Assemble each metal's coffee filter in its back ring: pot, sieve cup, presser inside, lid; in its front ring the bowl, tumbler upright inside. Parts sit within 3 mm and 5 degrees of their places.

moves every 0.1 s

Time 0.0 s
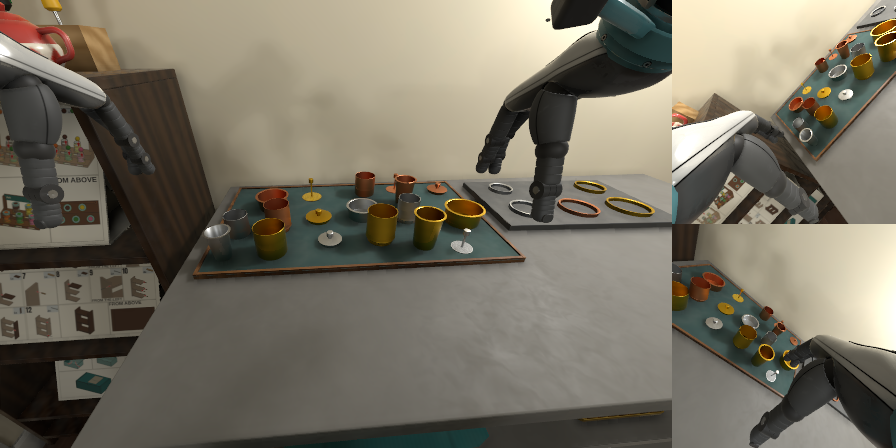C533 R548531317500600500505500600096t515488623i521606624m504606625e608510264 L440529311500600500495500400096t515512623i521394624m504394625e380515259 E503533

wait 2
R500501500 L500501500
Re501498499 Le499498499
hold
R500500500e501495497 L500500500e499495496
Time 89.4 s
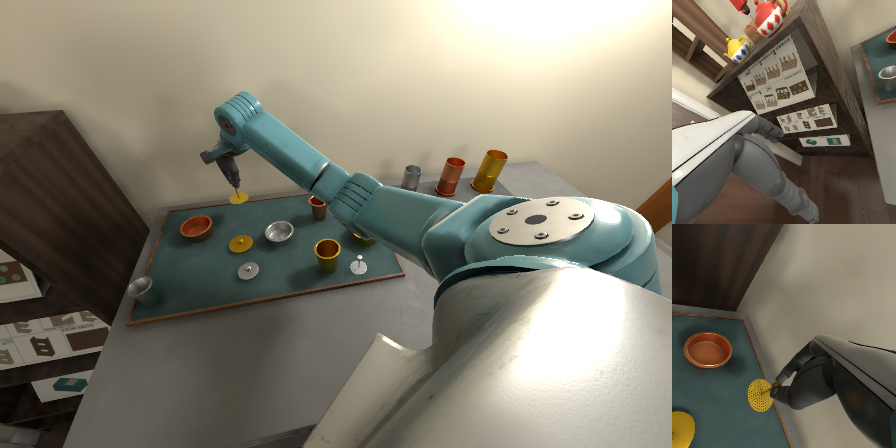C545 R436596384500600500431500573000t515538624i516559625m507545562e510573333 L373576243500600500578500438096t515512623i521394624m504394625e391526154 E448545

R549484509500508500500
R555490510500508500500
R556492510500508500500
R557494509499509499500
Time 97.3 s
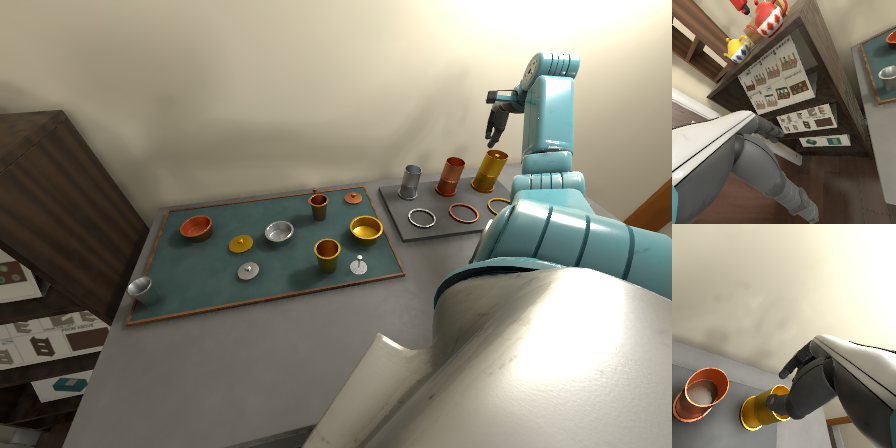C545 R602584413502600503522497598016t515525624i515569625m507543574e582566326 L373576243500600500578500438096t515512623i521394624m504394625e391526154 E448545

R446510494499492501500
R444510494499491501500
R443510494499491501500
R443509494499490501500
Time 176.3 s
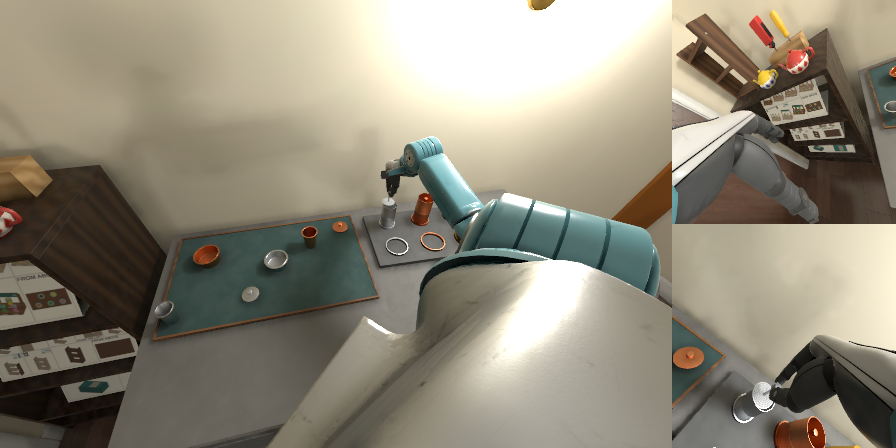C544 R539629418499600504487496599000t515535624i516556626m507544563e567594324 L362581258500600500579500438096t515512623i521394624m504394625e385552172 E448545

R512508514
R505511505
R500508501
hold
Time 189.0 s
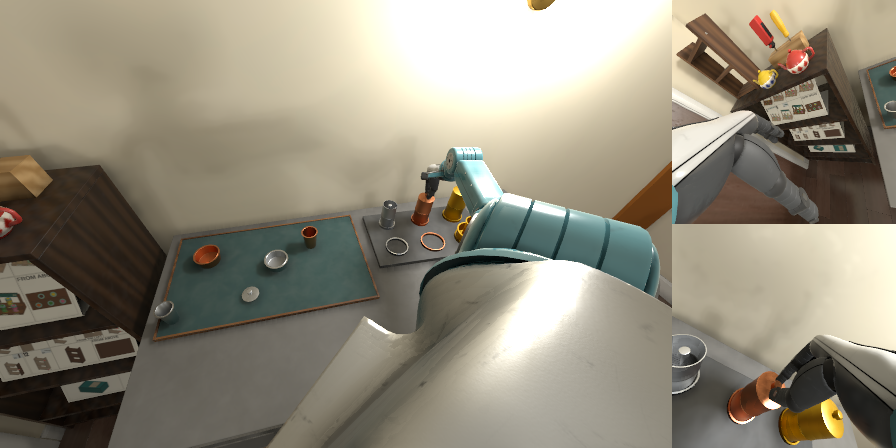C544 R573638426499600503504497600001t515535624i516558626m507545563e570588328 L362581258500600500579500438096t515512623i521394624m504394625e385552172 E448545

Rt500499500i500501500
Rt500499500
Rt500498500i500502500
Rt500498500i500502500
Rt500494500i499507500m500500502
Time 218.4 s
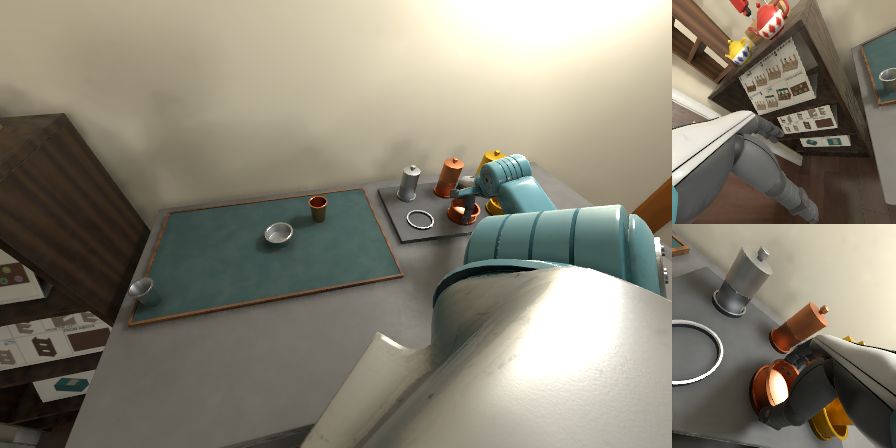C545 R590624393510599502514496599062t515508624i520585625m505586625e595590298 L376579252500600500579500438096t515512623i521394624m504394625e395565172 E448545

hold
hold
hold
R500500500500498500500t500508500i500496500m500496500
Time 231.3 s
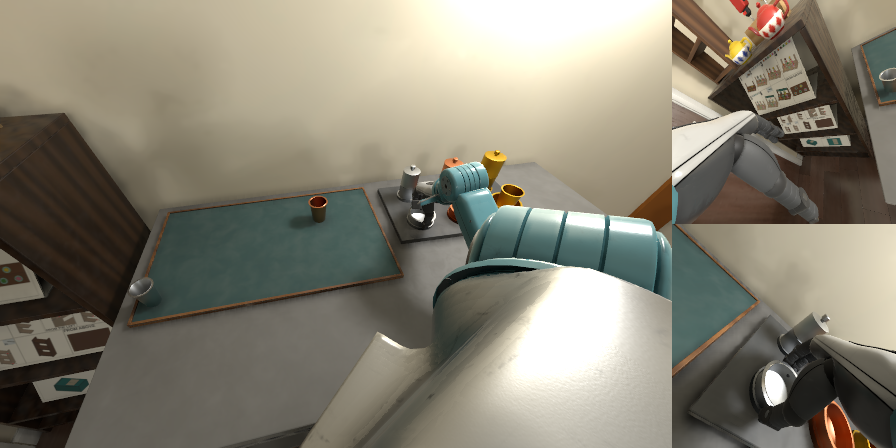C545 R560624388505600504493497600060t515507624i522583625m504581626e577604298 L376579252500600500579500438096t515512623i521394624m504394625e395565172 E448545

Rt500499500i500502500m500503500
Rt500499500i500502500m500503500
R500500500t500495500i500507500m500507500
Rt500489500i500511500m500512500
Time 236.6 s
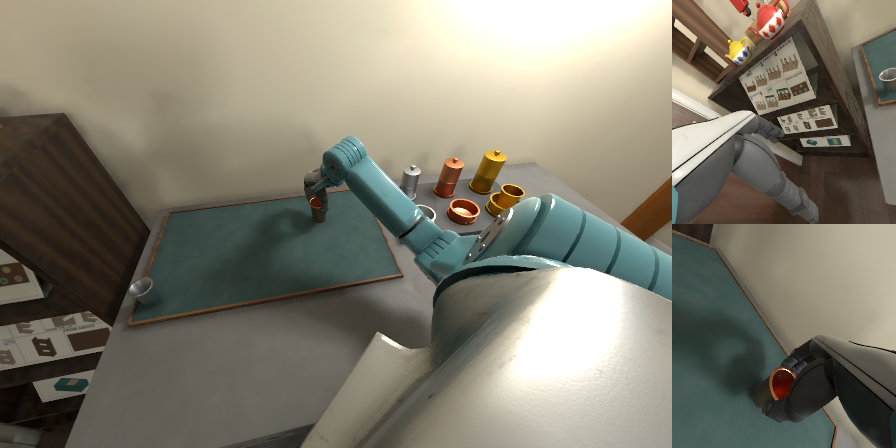C545 R489619392500600500447500585039t515517625i521571626m504571625e553598328 L376579252500600500579500438096t515512623i521394624m504394625e395565172 E448545

Rm500496499
hold
R500499500t501512498i500493499m500495499
R500496500
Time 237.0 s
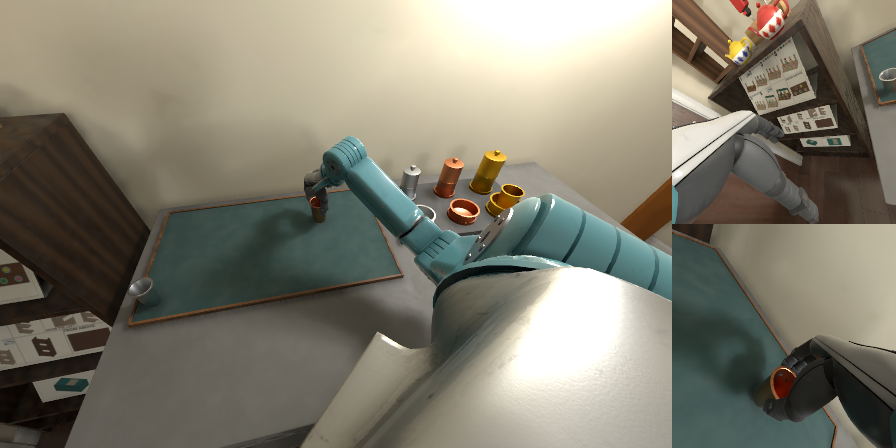C545 R489619392500600500447500585037t515519624i521571625m504571625e553598328 L376579252500600500579500438096t515512623i521394624m504394625e395565172 E448545

R500493500
R500488500
R500484500
R500483500t501512498i499492498
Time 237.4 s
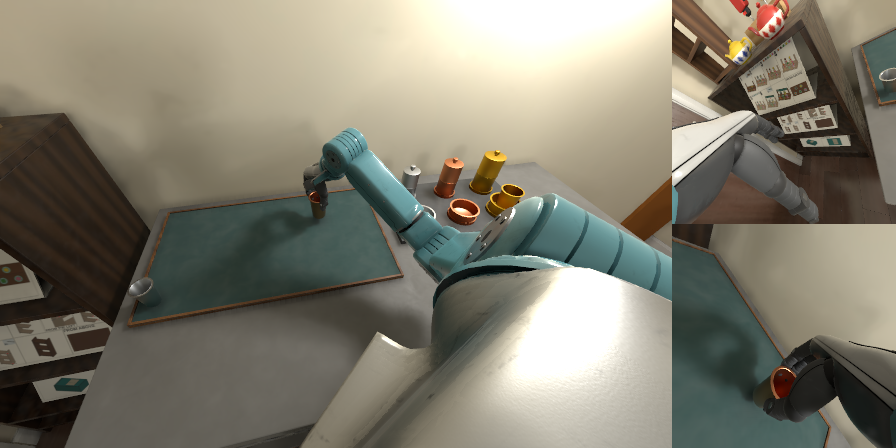C545 R489614392500600500447500585037t515519624i522571626m504571625e552597330 L376579252500600500579500438096t515512623i521394624m504394625e395565172 E448545

R500486500t501514497i499491498m500494498
R500492500t501515497i499490498m500493498
Rt502516497
R500499500m501493498
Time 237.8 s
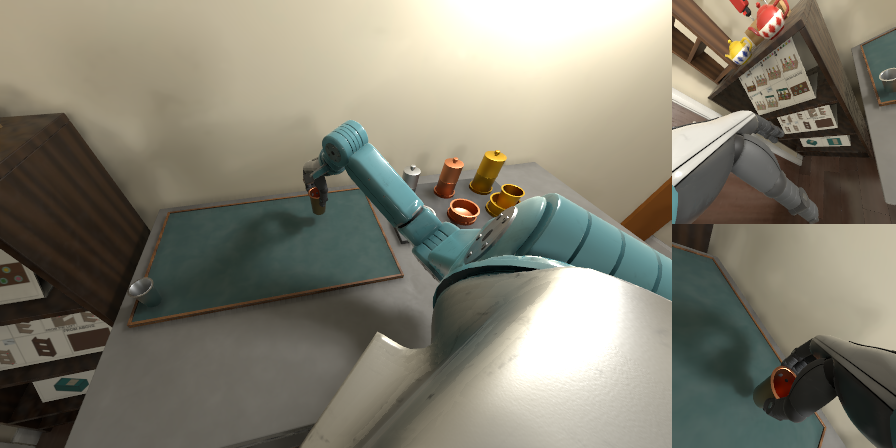C545 R489611392500600500447500585036t516519624i521571626m504571625e552596331 L376579252500600500579500438096t515512623i521394624m504394625e395565172 E448545

Rt501516497
hold
R502497500
R506491500500501500500
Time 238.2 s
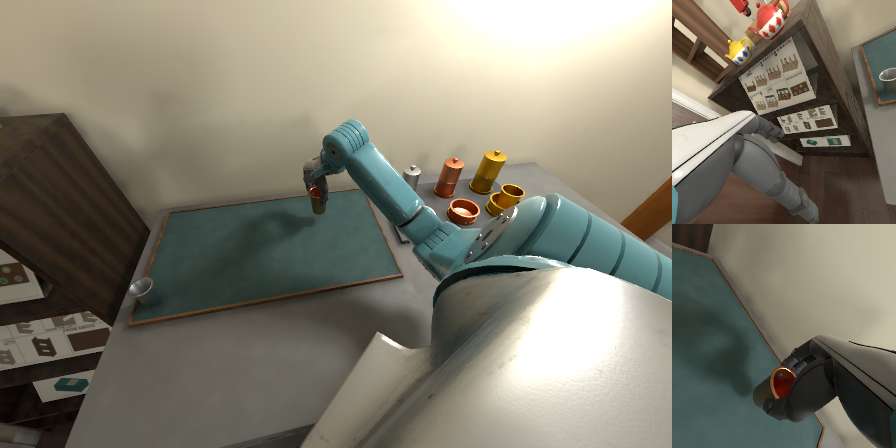C545 R489610392500600500447500585036t516519624i521571626m504571625e552596331 L376579252500600500579500438096t515512623i521394624m504394625e395565172 E448545

R516489500500503500500
R528491500500505500500
R540495501500506500500
R549496501500508500500
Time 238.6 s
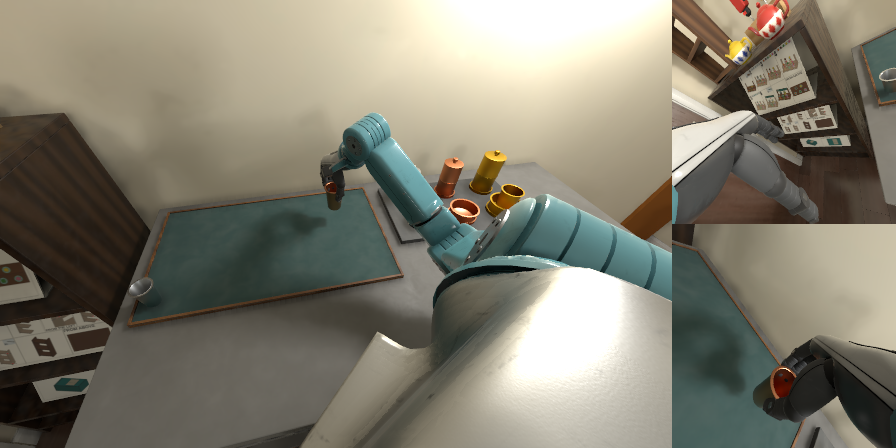C545 R502607392499600500454499589036t516519624i521571626m504571625e559595330 L376579252500600500579500438096t515512623i521394624m504394625e396565172 E448545

R553497501500510499500
R555497501500511499500
R555497501499511500500
R555498501499512500500
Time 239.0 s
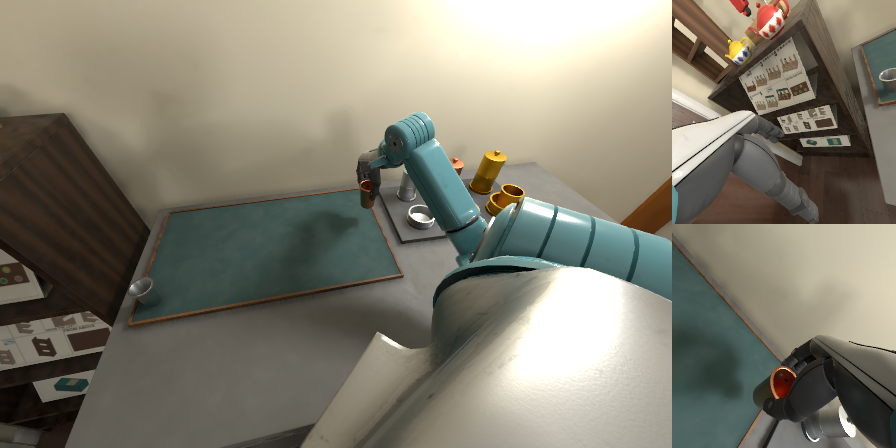C545 R525605393499600500468500595036t516519624i521571626m504571625e570596323 L376579252500600500579500438096t515512623i521394624m504394625e395565172 E448545

R555498501500512499500
R555497501500512499500
R556497501500512499500
R556497501500513499500
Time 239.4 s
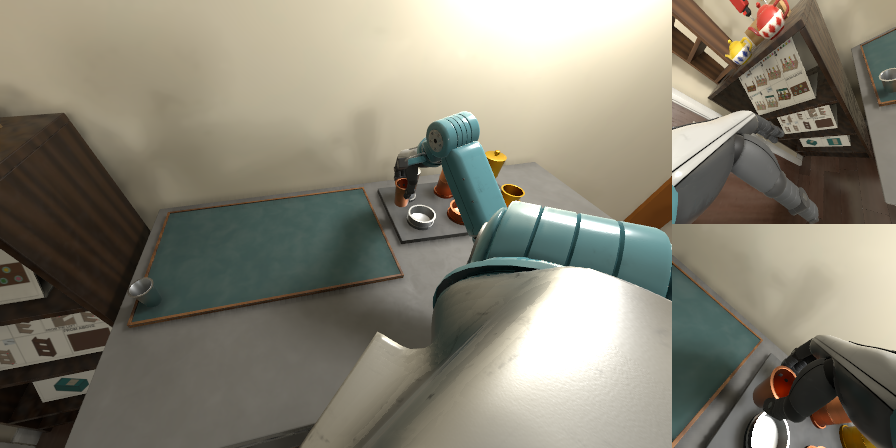C545 R548604393500600500485500599036t516519624i521571626m504571625e577597316 L376579252500600500579500438096t515512623i521394624m504394625e395565172 E448545

R555498501500512499500
R555498501500512500500
R555497501500511500500
R555497501500511499500
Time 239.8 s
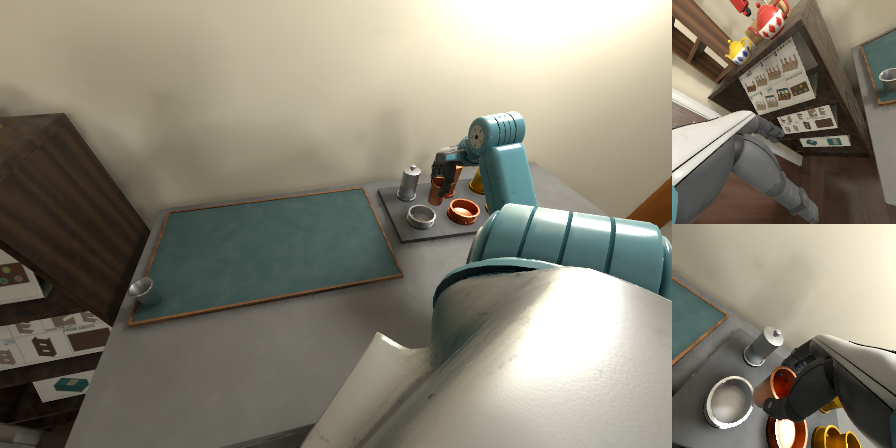C545 R571603394499600500502500600036t516519624i521571626m504571625e581596311 L376579252500600500579500438096t515512623i521394624m504394625e395565172 E448545

R554498501500510499500
R551501501500509499500
R540508500500507499500
R522519500500504499500
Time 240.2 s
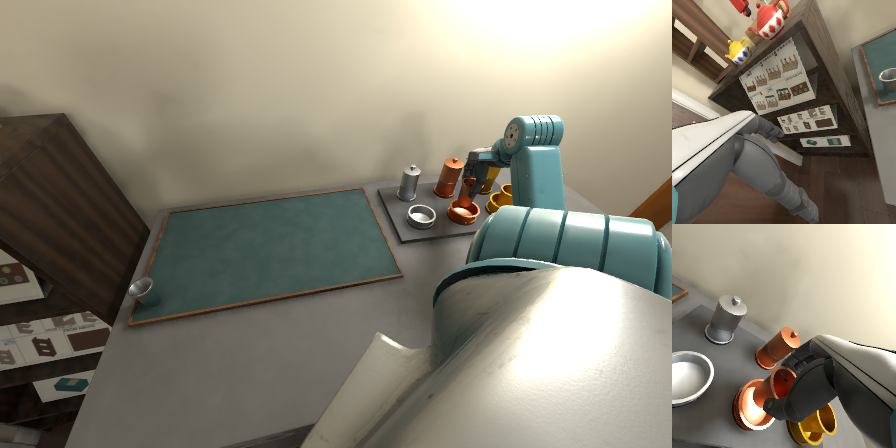C545 R590605394500600500513500599036t516519624i521571626m504571625e585594309 L376579252500600500579500438096t515512623i521394624m504394625e395565172 E448545

R509523500
R502519500500501500500
R500511500
R499505500
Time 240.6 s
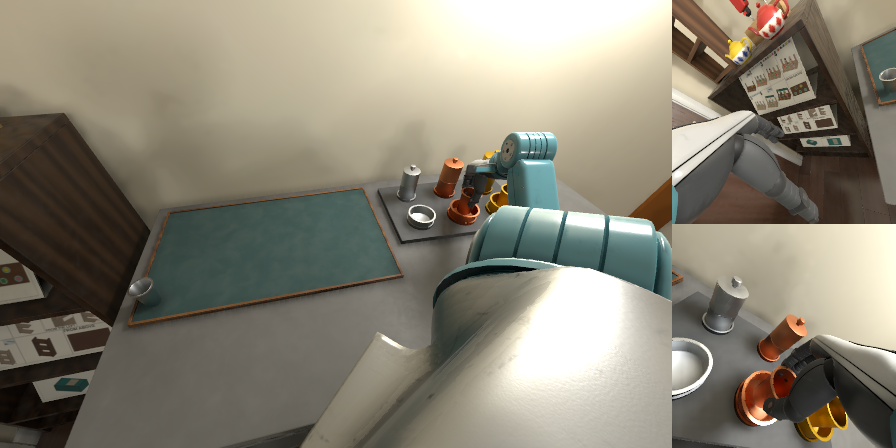C545 R591612394500600500514500599036t516519624i521571626m504571625e584597306 L376579252500600500579500438096t515512623i521394624m504394625e395565172 E448545

hold
hold
R500500500
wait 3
R500502500
R500504499
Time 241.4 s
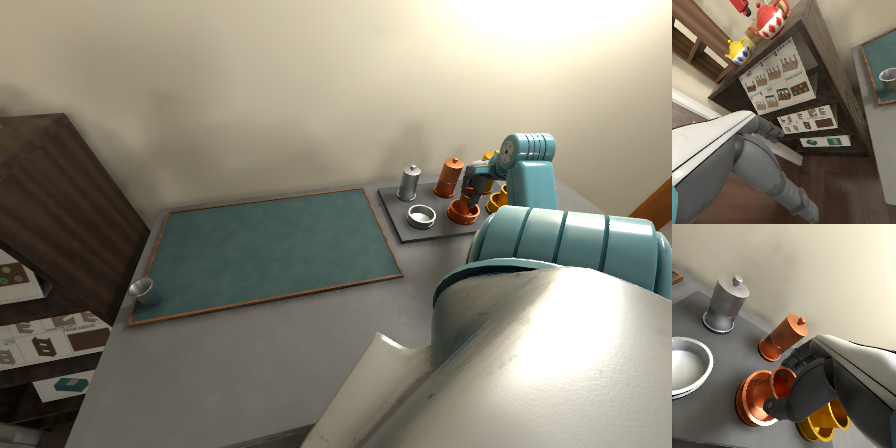C545 R591613394500600500514500599036t516519624i521571626m504571625e583597306 L376579252500600500579500438096t515512623i521394624m504394625e395565172 E448545

R500505499
R500504500
R500504500
R500504500
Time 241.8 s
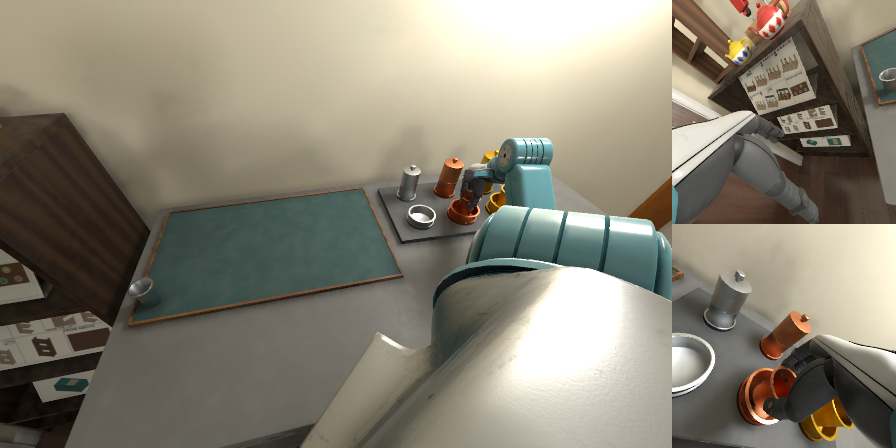C545 R591615394500600500514500599036t516519624i521571626m504571625e583598305 L376579252500600500579500438096t515512623i521394624m504394625e395565172 E448545

R500503500
hold
hold
R500500500500498500500t500512498i500492498m500495498
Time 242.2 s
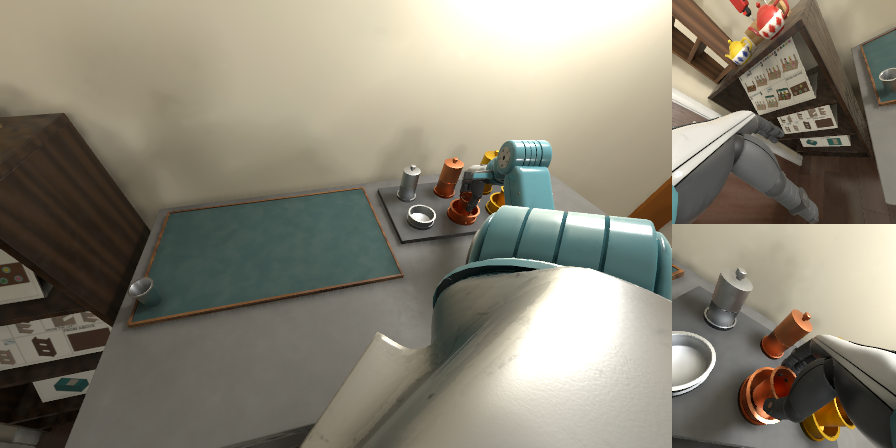C545 R591616394500600500514500599036t516519624i521571626m504571625e583598305 L376579252500600500579500438096t515512623i521394624m504394625e395565172 E448545

R500500500500496500500t500504500i500497500m500498500
R500500500t500499500i500501500m500501500
Rt500499500i500502500m500502500
Rt500499500i500502500m500502500
Rt500498500i500503500m500503500
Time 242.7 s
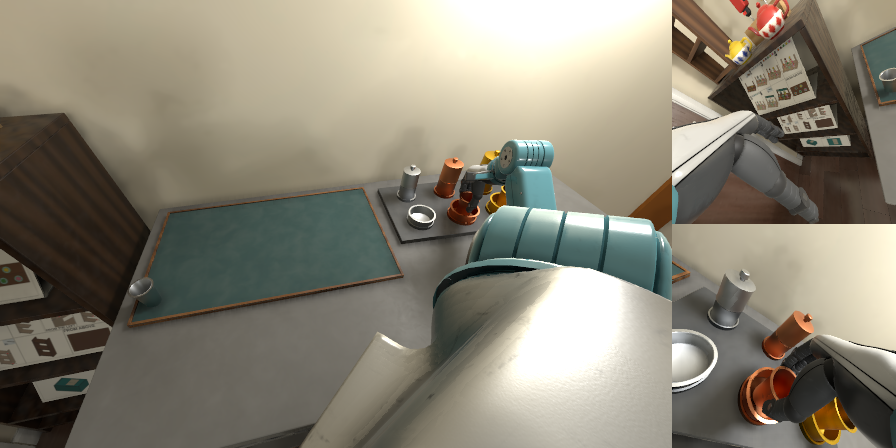C545 R591616394500600500511500599041t516517625i521573626m504573625e583598305 L376579252500600500579500438096t515512623i521394624m504394625e395565172 E448545

Rt500495500i500507500m500507500
Rt500490500i500512500m500512500
Rt500487500i500514500m500514500
R500498500t500492500
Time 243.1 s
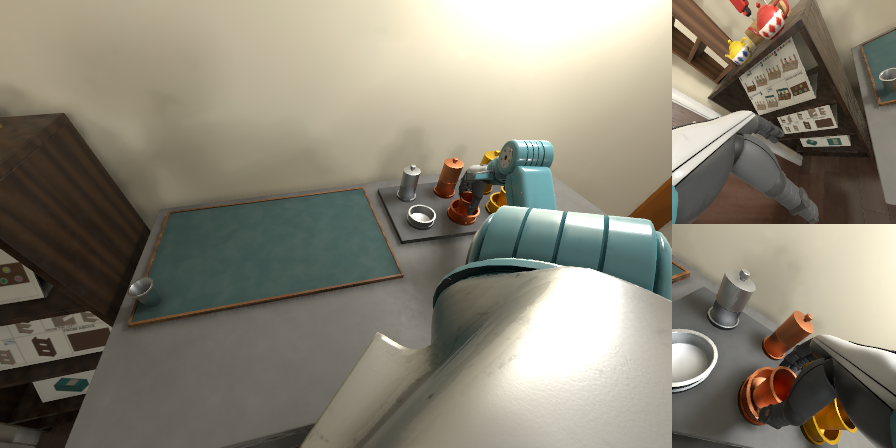C545 R591616394500600500511500599065t516506625i521586626m504586625e583598305 L376579252500600500579500438096t515512623i521394624m504394625e395565172 E448545

R500491500
R499483499
R492477497500498500500
R483475494500497500500
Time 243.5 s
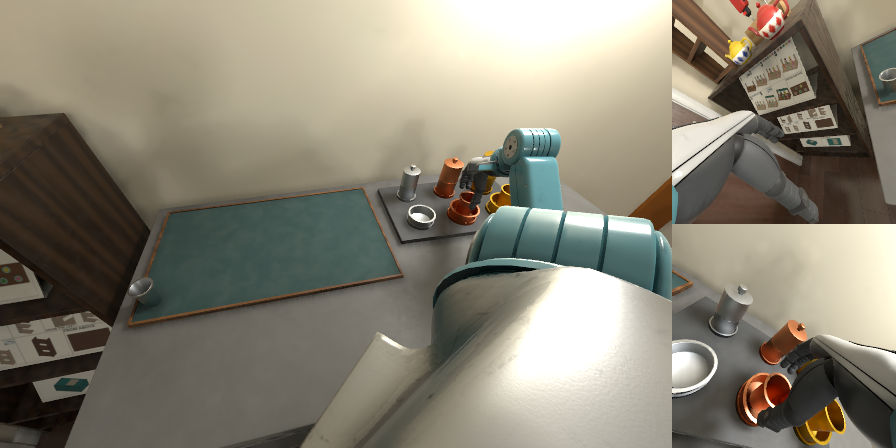C545 R589609393500600500509500600070t516504625i521589626m504589625e584596306 L376579252500600500579500438096t515512623i521394624m504394625e395565172 E448545

R467482489500495500500
R453492484500493500500
R447499481499491500500
R446500481499491500500
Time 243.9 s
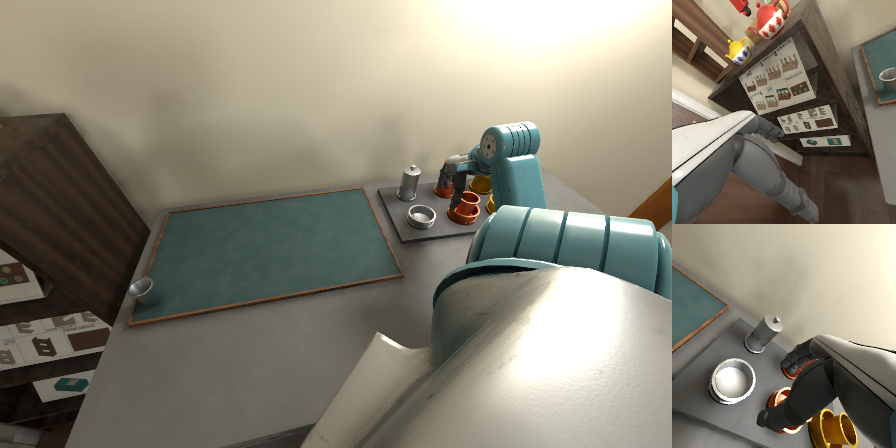C545 R570605386501600500499500600070t516504625i521589626m504589625e582598305 L376579252500600500579500438096t515512623i521394624m504394625e396565172 E448545

R445501481500491501500
R445501481500490501500
R445500480499489501500
R445500481499489500500
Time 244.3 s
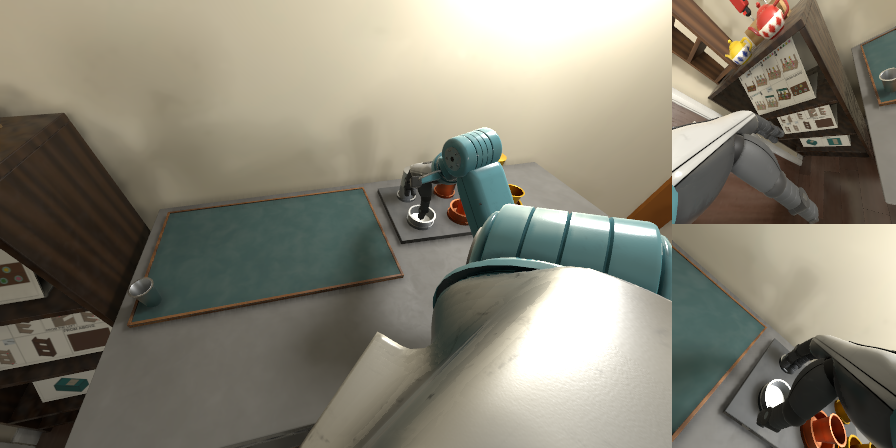C545 R547605378500600500485500599070t516504625i521589626m504589625e578602304 L376579252500600500579500438096t515512623i521394624m504394625e395565172 E448545

R446500481500489500500
R446500481500489501500
R446500481499489501500
R446500481499488501500
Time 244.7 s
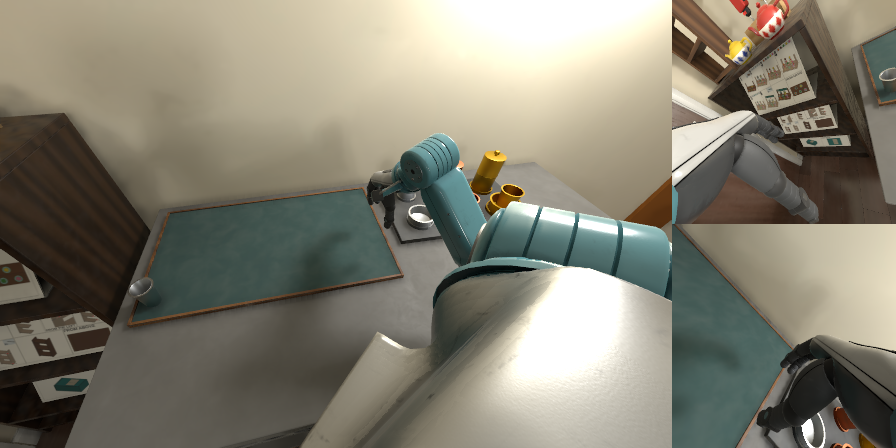C545 R525605370501600500469500595070t516504625i521589626m504589625e572603308 L376579252500600500579500438096t515512623i521394624m504394625e395565172 E448545

R446500481500488501500
R445500481500488501500
R446500481499488500500
R446500481499488500500e469503516
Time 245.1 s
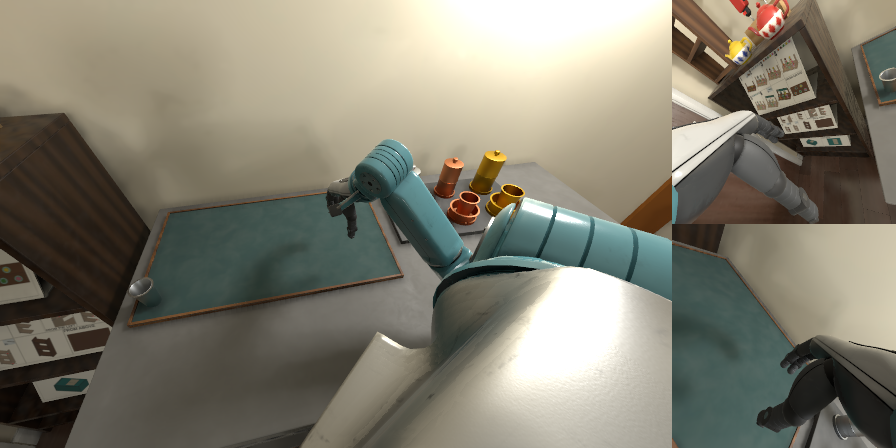C545 R505605363501600500456500590070t516504625i521589626m504589625e564604315 L376579252500600500579500438096t515512623i521394624m504394625e395565172 E448545

R446500481500488501500
R445500481500488501500
R446500481500488501500
R446500481500488501500
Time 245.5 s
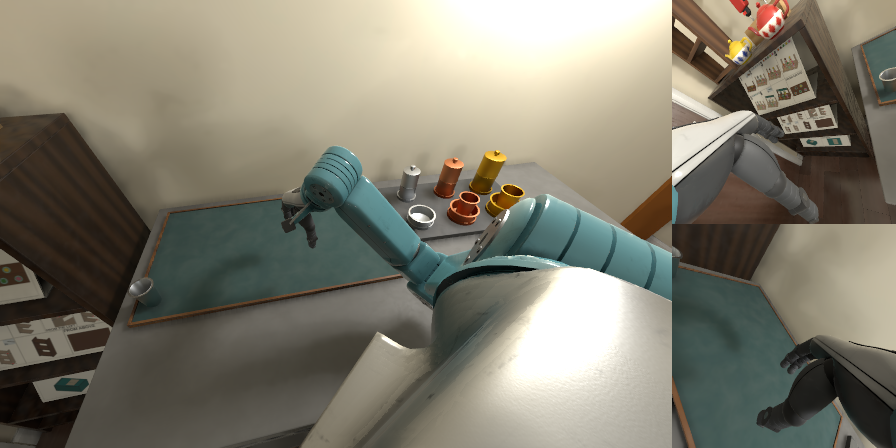C545 R479605354501600500439500579070t516504625i521589626m504589625e549605321 L376579252500600500579500438096t515512623i521394624m504394625e395565172 E448545

R446500481499488501500
R446499481500488501500
R445500481500488501500
R445500481500489500500
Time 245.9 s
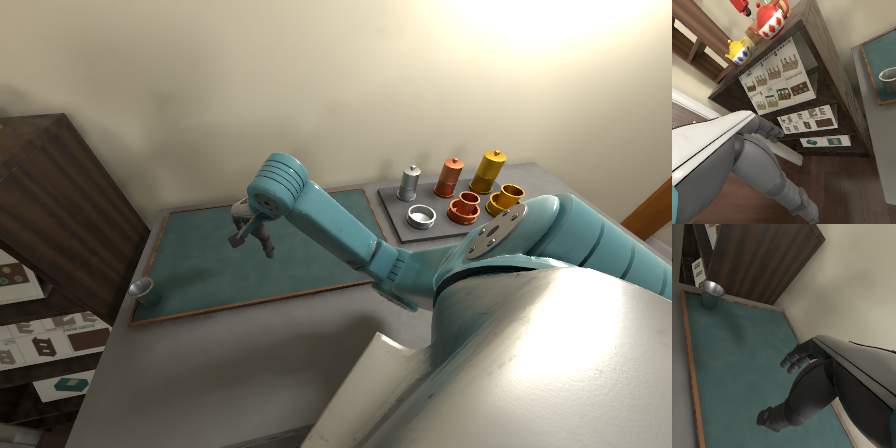C545 R457605346501600500427500568070t516504625i521589626m504589625e532603323 L376579252500600500579500438096t515512623i521394624m504394625e395565172 E448545

R446500481500489500500
R446500481500489501500
R446500481499489501500
R446500481499490501500e464485499
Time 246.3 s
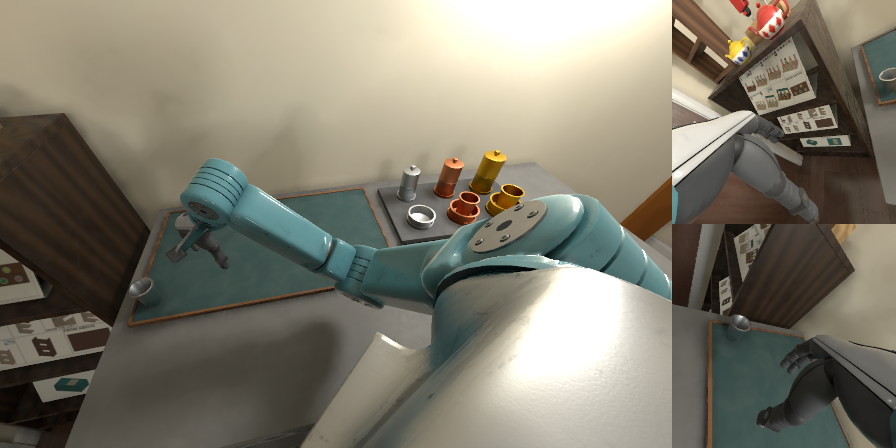C545 R434605338501600500417501556070t516504625i521589626m504589625e515600321 L376579252500600500579500438096t515512623i521394624m504394625e395565172 E448545

R446500480500490501500e468478508
R446500481500491501500e471472514
R448500482500491501500e471469514
R451501484499492501500e471471506
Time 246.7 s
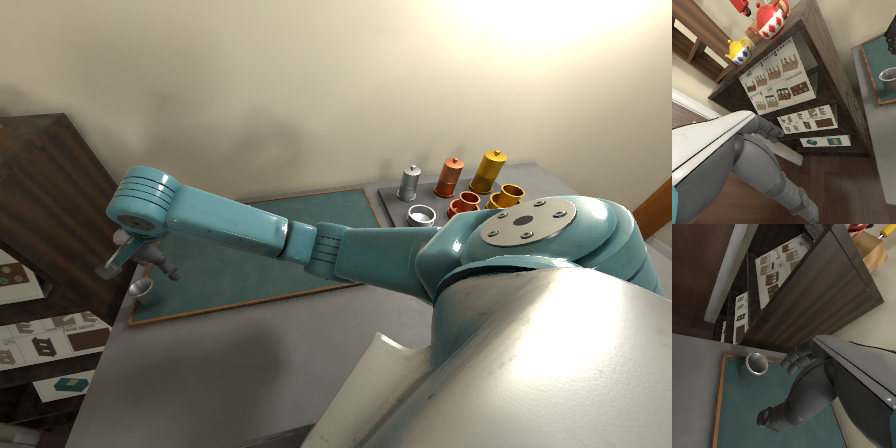C545 R412605330501600501410501544070t516504625i521589626m504589625e501588325 L376579252500600500579500438096t515512623i521394624m504394625e395565172 E448545

R460506486499494501500e475481496
R470510489499496502500
R483513494
R494513499500499501500
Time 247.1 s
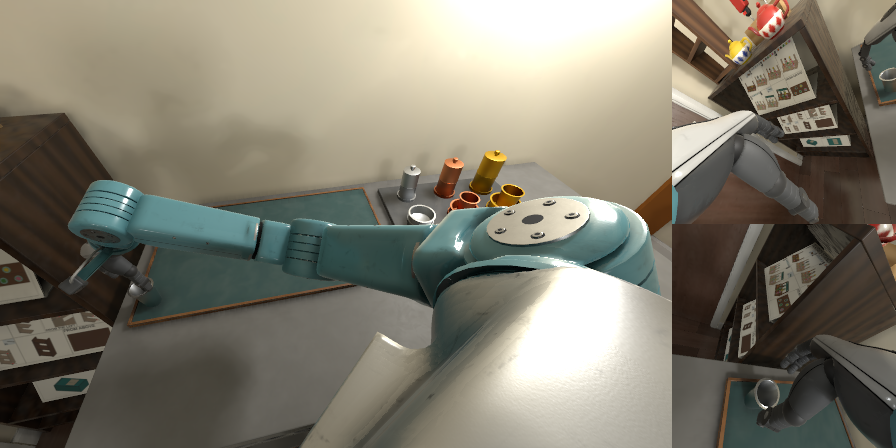C545 R401609326501600500408500540070t516504625i521589626m504589625e493583323 L376579252500600500579500438096t515512623i521394624m504394625e396565172 E448545

R500509500
R500504500
hold
R500501500
hold
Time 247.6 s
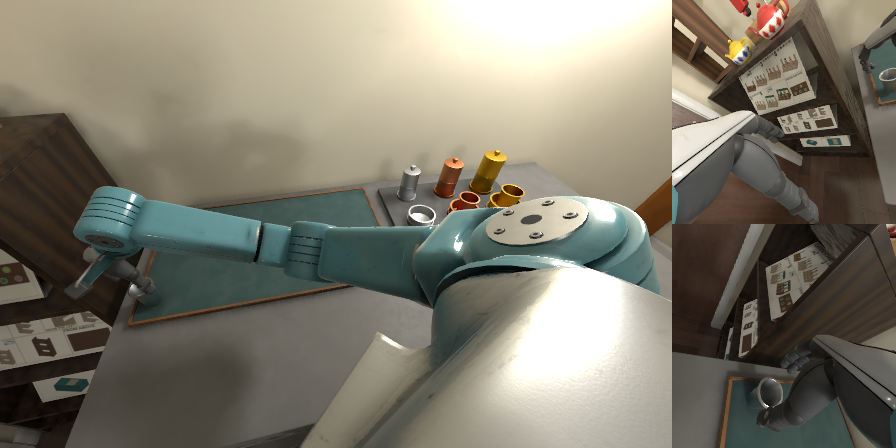C545 R401611326500600500408500539070t516504625i521589626m504589625e493584322 L376579252500600500579500438096t515512623i521394624m504394625e395565172 E448545

hold
hold
R501506500t500505500i500497500m500495500
R502513500499500500500
R501518501i500497500m500495500
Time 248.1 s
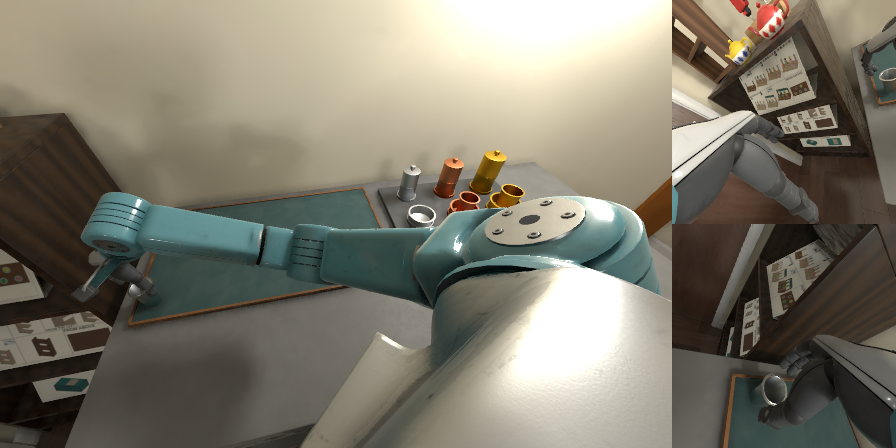C545 R402613326500600500408500539064t516507625i521587626m504586625e494585322 L376579252500600500579500438096t515512623i521394624m504394625e395565172 E448545

R500518501t499504500i500497500m500495500
R500516500t499504500i500496500m500495500
R500512499t500504500m500495500
Rt500504500i500496500m500495500
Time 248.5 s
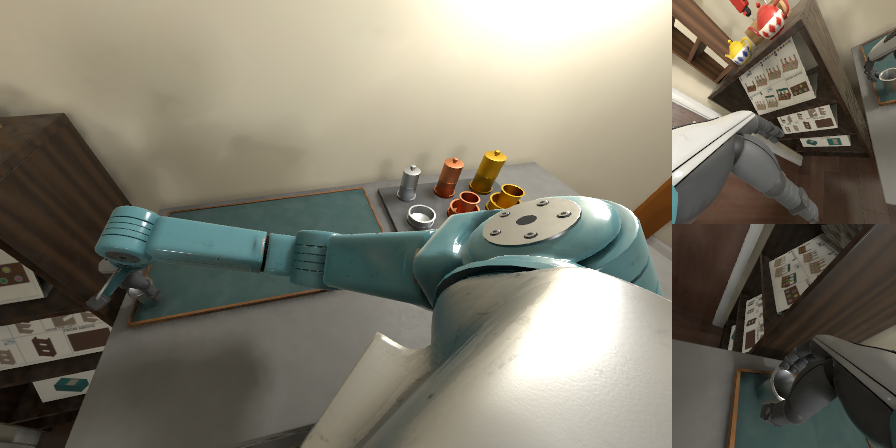C545 R402620326500600500408500539054t515512625i521583626m504579625e495587321 L376579252500600500579500438096t515512623i521394624m504394625e395565172 E448545

R500502500t500504500i500496500m500495500
Rt500504500i500496500m500495500
Rt500504500i500495500m500495500
Rt500504500i500495500m500495500
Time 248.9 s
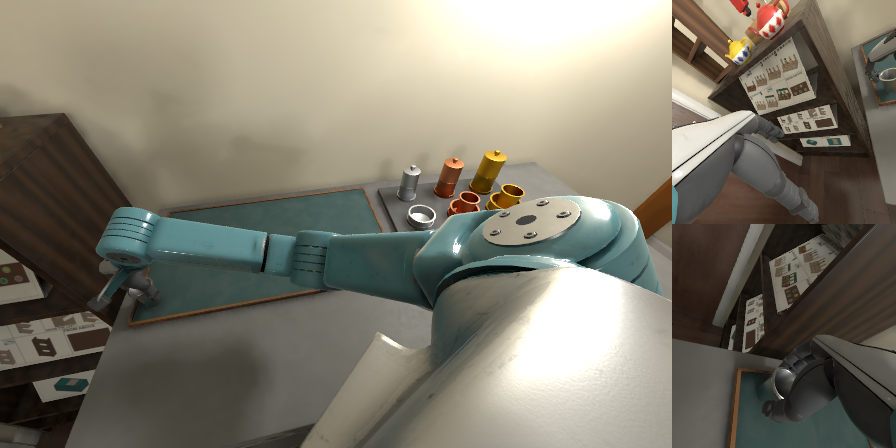C545 R402620326500600500408500539043t515517625i521578626m504573625e495587321 L376579252500600500579500438096t515512623i521394624m504394625e395565172 E448545

Rt500504500i500494500m500495500
Rt500504500i500494500m500495500
Rt500504500i500494500m500495500
Rt500505500i500494500m500494500
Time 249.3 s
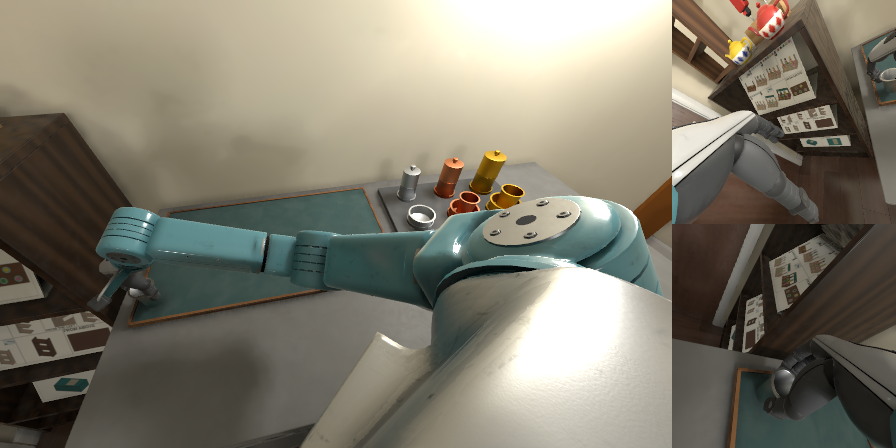C545 R402620326500600500408500539034t515520625i521570626m504568626e495587321 L376579252500600500579500438096t515512623i521394624m504394625e395565172 E448545

Rt500500499i500493500m500500499
Rt500502499i500498499m500498499
Rt500508499i500496499m500497499
Rt501515498i500494498m500495499
